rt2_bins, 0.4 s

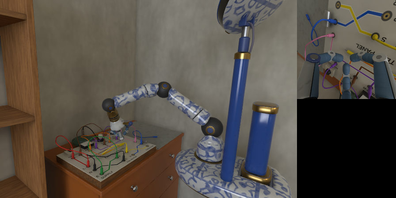R 543 183 1010, 3 -48 -88, 23 86 -46, 18, tips 0 -17 132, 15 9 133, -15 8 133. Base. Camera -158 940 1439, 55 -81 -18, -82 -57 4

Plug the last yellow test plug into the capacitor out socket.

0 141 142 107 131 155 156 222 128 128 128 128 128 128 128 128 128 128 128 128
